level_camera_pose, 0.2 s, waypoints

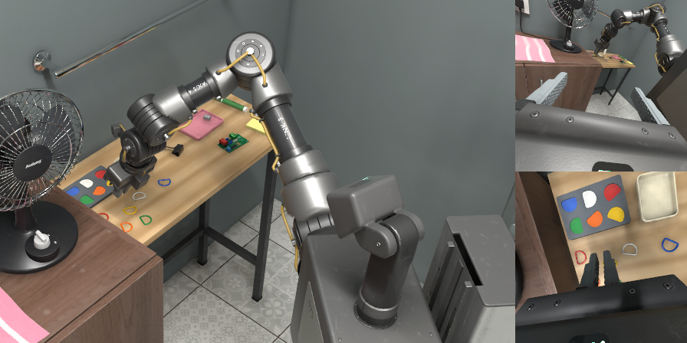R -227 1191 1289, -30 92 25, 65 1 76, 10. L -51 1049 636, -23 11 97, 96 -11 24, 110. Camera 1252, 5 65 76, 100 -8 0
R443798572470592525565501576010 L487762409477511597596489524110

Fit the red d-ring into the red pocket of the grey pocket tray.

R441799570470592526566500575010
